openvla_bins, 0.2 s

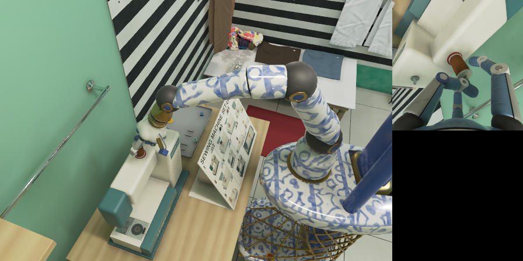R -179 54 974, -43 56 71, -90 -31 -30, 48, tips 0 28 103, 29 17 147, -29 17 147. Base. Camera 1102, -1 -64 -77

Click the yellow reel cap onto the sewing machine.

128 119 118 128 128 128 86 128 128 128 128 128 128 128 128 128 128 128 128
